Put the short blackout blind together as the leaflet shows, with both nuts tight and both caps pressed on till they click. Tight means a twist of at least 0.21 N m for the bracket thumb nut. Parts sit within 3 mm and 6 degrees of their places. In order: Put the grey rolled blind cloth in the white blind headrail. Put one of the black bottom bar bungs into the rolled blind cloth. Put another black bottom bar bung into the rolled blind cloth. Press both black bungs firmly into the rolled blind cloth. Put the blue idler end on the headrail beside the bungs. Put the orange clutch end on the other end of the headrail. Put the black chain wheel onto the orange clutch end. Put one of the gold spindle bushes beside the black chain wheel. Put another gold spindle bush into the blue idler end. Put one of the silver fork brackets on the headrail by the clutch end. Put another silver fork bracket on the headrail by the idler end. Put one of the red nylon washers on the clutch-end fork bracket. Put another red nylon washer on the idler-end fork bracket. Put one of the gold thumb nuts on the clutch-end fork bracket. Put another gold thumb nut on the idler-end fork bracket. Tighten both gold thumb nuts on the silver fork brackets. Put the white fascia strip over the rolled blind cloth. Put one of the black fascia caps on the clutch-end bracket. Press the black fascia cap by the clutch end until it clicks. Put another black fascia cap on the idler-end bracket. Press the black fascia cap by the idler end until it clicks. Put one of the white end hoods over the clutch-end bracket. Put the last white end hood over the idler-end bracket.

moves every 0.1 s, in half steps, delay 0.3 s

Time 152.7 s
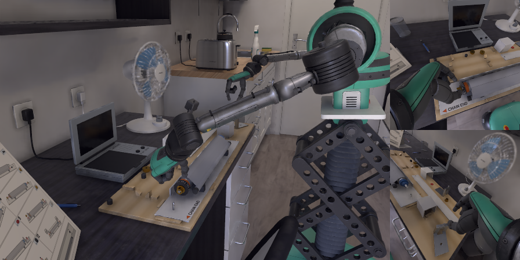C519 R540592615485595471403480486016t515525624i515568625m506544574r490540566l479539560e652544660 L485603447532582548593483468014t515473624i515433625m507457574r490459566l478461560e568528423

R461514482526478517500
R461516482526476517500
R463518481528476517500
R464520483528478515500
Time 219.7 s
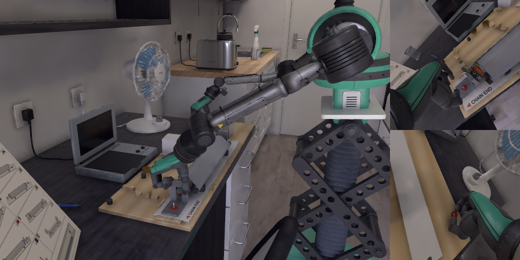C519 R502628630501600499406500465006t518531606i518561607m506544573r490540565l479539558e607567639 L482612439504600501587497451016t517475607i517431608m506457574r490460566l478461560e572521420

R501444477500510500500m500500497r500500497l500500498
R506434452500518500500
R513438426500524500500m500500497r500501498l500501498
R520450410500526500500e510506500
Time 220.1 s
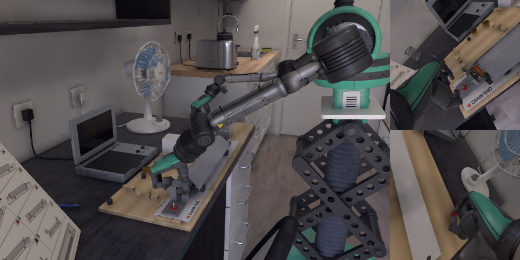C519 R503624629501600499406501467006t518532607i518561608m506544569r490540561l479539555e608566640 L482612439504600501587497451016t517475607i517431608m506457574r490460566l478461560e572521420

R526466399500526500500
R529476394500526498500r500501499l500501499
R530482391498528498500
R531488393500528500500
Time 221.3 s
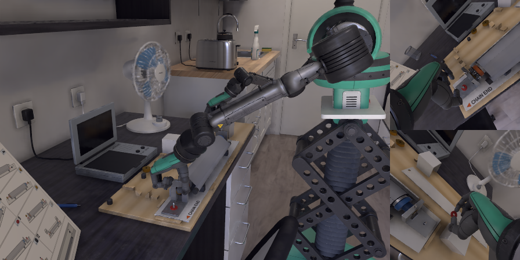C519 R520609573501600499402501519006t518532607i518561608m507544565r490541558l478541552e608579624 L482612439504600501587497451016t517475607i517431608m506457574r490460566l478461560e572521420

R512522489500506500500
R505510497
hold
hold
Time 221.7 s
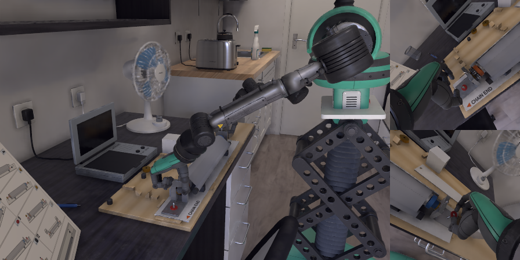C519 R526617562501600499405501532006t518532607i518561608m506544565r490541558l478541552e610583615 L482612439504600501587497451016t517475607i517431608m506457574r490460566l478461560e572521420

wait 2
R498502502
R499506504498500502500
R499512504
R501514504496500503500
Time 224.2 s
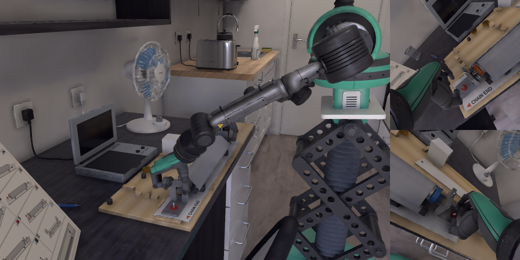C519 R527624563499600497406500533013t517527607i517566608m507543567r490541560l479540553e613585616 L482612439504600501587497451016t517475607i517431608m506457574r490460566l478461560e572521420

R500494500 L512500498
R500484500r500500502l500500502 L534500489
R500464500r500500502 L551498481
R500442500e483490506 L557498478
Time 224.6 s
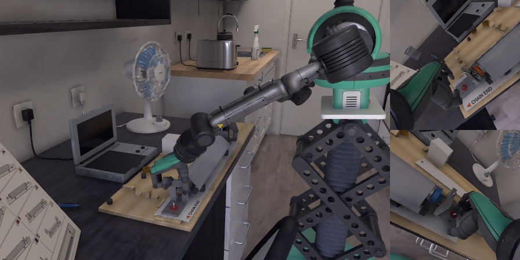C519 R527624563499600497406500533016t517525607i517568608m506543573r490540563l479539558e613585616 L482612439504600501587497451016t517475607i517431608m506457574r490460566l478461560e572521420

R498424502r500500502e475486505 L546498484
R496412503e470486502 L523500491
R498416500e471488498 L506500499
R498432500
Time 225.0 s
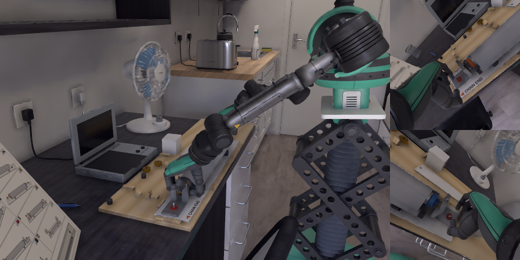C519 R527615562499600497406500533016t517525607i517568608m506544574r490540565l478539559e611584616 L492612435504600501587497451016t517475607i517431608m506457574r490460566l478461560e578515419

R500456500
R500480500
hold
hold
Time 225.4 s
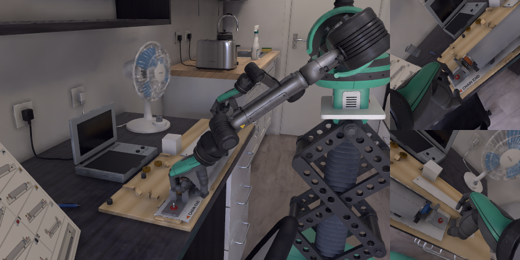C519 R526600563499600497406500533016t517525607i517568608m506544574r490540566l478539559e606581616 L494612435504600501587497451016t517475607i517431608m506457574r490460566l478461560e579514418

hold
B500504500
B500511500
B499519500
B499527500
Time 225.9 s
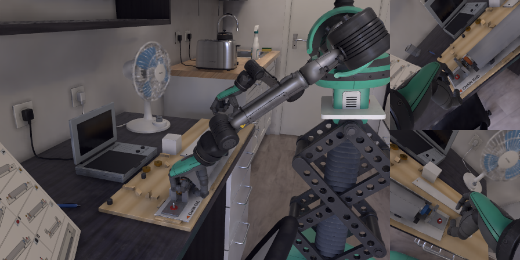C519 R526599563499600497406500533016t517525607i517568608m506544574r490540566l478539559e605581616 L494612435504600501587497451016t517475607i517431608m506457574r490460566l478461560e579514418

B498534499
L499502496 B498540499
B498545500
B498549500
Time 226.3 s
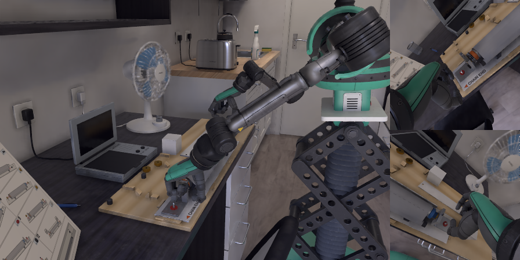C519 R524599555499600497406500533016t517525607i517568608m506544574r490540566l478539559e603581609 L491612427504600501587497451016t517475607i517431608m506457574r490460566l478461560e577514412

B498551499
B498553499
B498553500
B498552500
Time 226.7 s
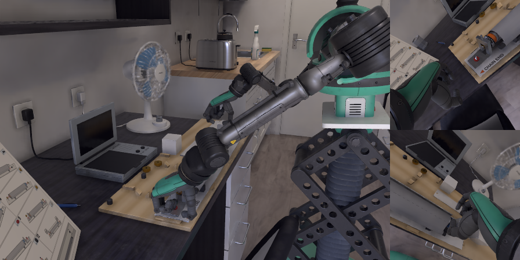C519 R518599537499600497406500533016t517525607i517568608m506544574r490540566l478539559e598581592 L485612409504600501587497451016t517475607i517431608m506457574r490460566l478461560e572514395

B498549500
B498546499
B498541499
B499535500
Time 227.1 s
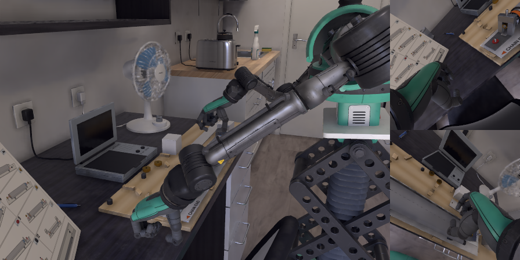C519 R511599516499600497406500533016t517525607i517568608m506544574r490540566l478539559e591581572 L478612388504600501587497451016t517475607i517431608m506457574r490460566l478461560e565514374

B499528500
B499521500
B499513500
R503498504 L503496504500500500500
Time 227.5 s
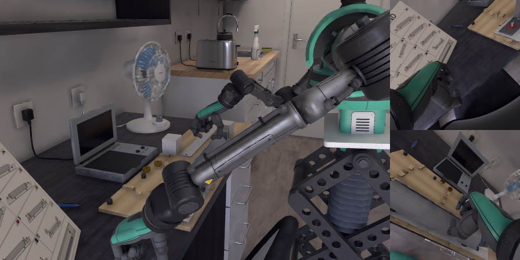C519 R506599500499600497406500533016t517525607i517568608m506544574r490540566l478539559e586581555 L473612372504600501587497451016t517475607i517431608m506457574r490460566l478461560e559514358

hold
hold
R500500502500502500500
hold
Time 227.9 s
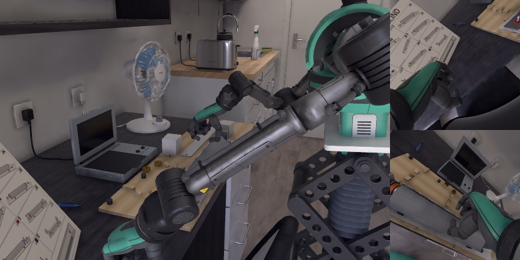C519 R505599496499600497406500533016t517525607i517568608m506544574r490540566l478539559e584581549 L472612368504600501587497450016t517475607i517431608m506457574r490460566l478461560e557514352

hold
hold
hold
hold
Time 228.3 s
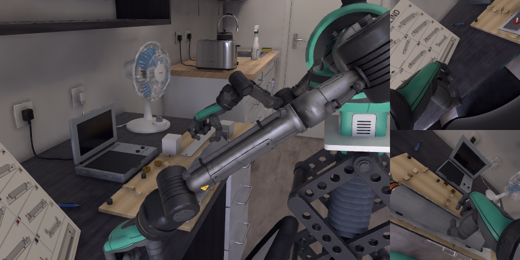C519 R505599497499600497406500534016t517525607i517568608m506544574r490540566l478539559e584581549 L472612369504600501587497450016t517475607i517431608m506457574r490460566l478461560e557514352

Lt501501501i500498503
Lt501507509i498490511
Lt502521517i497477517
Lt501531515i499469512
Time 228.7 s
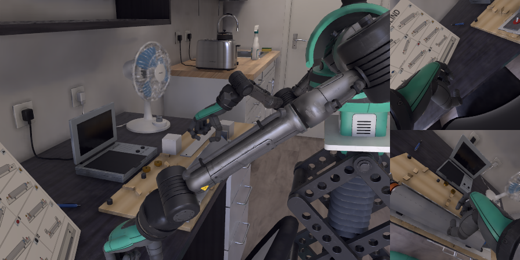C519 R505599497499600497406500534016t517525607i517568608m506544574r490540566l478539559e584581549 L472612369504600501587497451016t517475607i517431608m506457574r490460566l478461560e557514352

Lt498529507i500476504
Lt497516500i501487499
Lt497507498
hold
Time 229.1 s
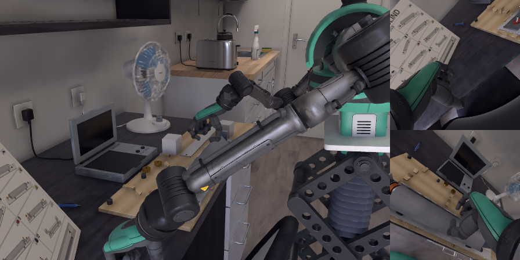C519 R505599497499600497406500534016t517525607i517568608m506544574r490540566l478539559e584581549 L472612368504600501587497451057t518501625i514402625m506457574r490460566l478461560e557514352

hold
Lt500501500
hold
hold
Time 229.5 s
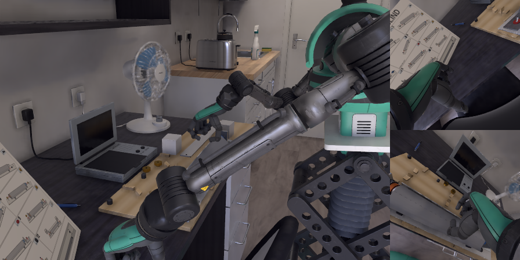C519 R505599497499600497406500534016t517525607i517568608m506544574r490540566l478539559e584581549 L472612368504600501587497451071t515512623i515395624m506457574r490460566l478461560e557514352

hold
hold
Le504508497
hold
Le505512497
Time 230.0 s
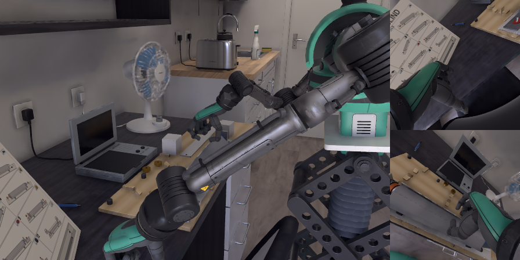C519 R505599497499600497406500534016t517525607i517568608m506544574r490540566l478539559e584581549 L472612368504600501587497451072t515512623i515395624m506457574r490460566l478461560e557514352

hold
R501500506498500500500 L507492505t500495501i500505501e513506495
R505498515492500502500 L521476512t500489501i500511501
R512500530487500505500 L536458525t500489501i500512501
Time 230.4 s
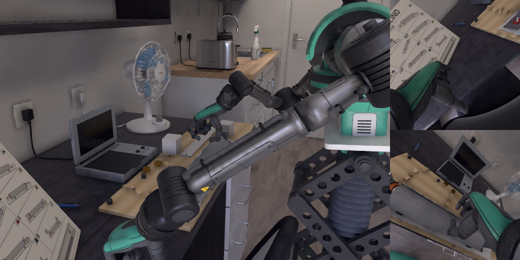C519 R505599497499600497406500534016t517525607i517568608m506544574r490540566l478539559e584580549 L472612368504600501587497450072t515512623i515395624m506457574r490460566l478461560e558515351

R519500541481500506500 L551440540t500488500i500509499
R517500543481500506500 L555430558500504500500t500487500i500509499
R513498534485502505500 L552430571500506500500t500487500i500511500
R508498519 L542436581500508500500t500487500i500513500
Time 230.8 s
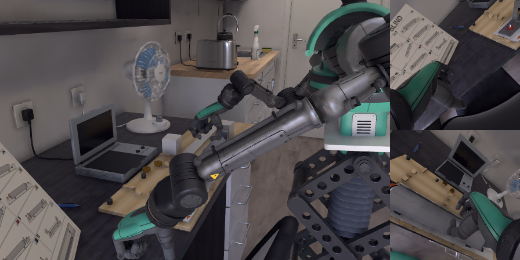C519 R506599500497600491406500534016t517525607i517568608m506544574r490540566l478539559e587581552 L477606372504600501587497451054t515501624i515408626m506457574r490460566l478461560e563513350

R502500508496500501500 L533444589500508498500t500489500i500511500
R500500500 L524452595500508498500t500497500i500504500m500500499r500500499l500499499
R500500500500500500500 L515460601500508500500t500502500i500501500m500499500r499500500l501500500e481464516
L506466607500508500500t500498500i500502500m500500501e466476515
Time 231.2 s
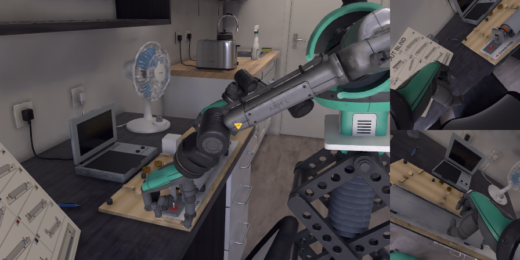C519 R509599506494598482406501535016t517525607i517568608m506544574r490540566l478539559e596582558 L487592387503600501585498447032t515486624i515422625m506457574r490460566l478461560e573501351

L499474611500506500500m500500501r500500501e457502507
L491480612500506502500t500499500i500501500e449530499
L487488611502506502500t500495499i500506499m500500498r500500499l500500499
L482494610502506500500t500498500i500501500m500500499r500500499l500499500
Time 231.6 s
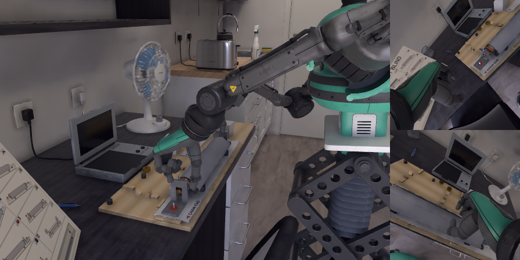C519 R509599506494598482406501535016t517525607i517568608m506544574r490540566l478539559e596582559 L490584408503600500581497442028t515483624i515425625m506456574r490460566l479461560e569493354

L478498611500508500500t500497500i500503500
L474504610500508502500t500501500i500498500m500500501r500500501
L472508608500506502500i500498500
L469514607500506502500
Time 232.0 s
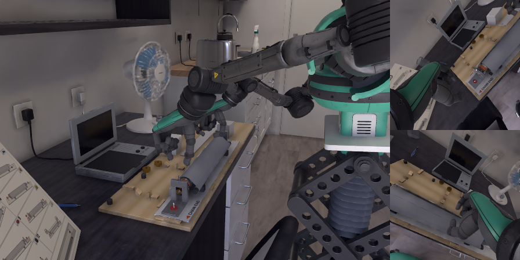C519 R509599506494598482406501535016t517525607i517568608m506544574r490540566l478539559e596582559 L487582431503600500578497438022t515479624i515428625m506457573r490460566l479461559e557504353

L467518607500508500500l500501500
L465524607500510500500e434600594
L465530605500510502500
L462534602500508502500
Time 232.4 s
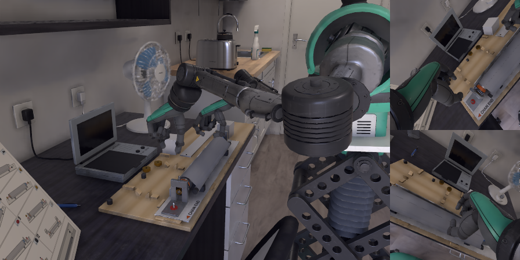C519 R508599506494598482406501535016t517525607i517568608m506544574r490540566l478539559e596582559 L480584453502600500575498434024t515480624i515426625m506457574r490460566l479460560e541536361

L461540598500508502500
L459546595500508502500
L458554591500508502500
L458562582500508502500
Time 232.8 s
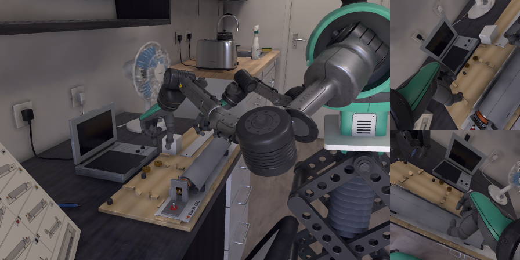C519 R508599506494598482406501535016t517525607i517568608m506544574r490540566l478539559e596582559 L472590475502600499571498430024t515480624i515426625m506457574r490460566l478461560e528553381

L458570572500508502500
L463576557501508504500
L471576539
L479566519
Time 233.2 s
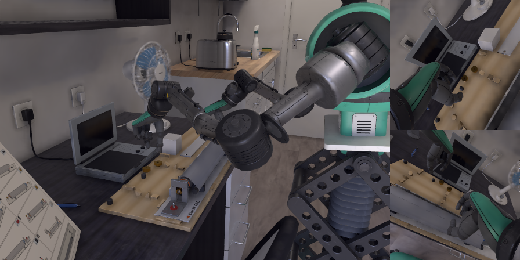C519 R508599506494598482406501535016t517525607i517568608m506544574r490540566l478539559e596582559 L463601492502600498567497426024t515480624i515426625m506457574r490460566l478461560e522560400

L487548505502502502500
L492528500
L496512499
hold
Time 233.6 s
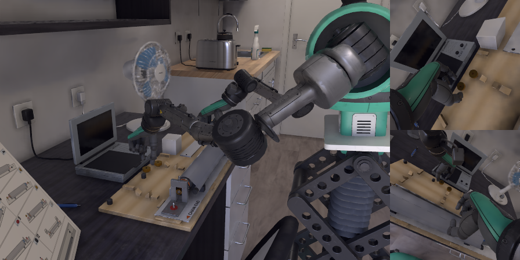C519 R508599506494598482406501535016t517525607i517568608m506544574r490540566l478539559e596582559 L458615500501600498565498424024t515480624i515426625m506457574r490460566l478461560e521564412

hold
hold
hold
hold
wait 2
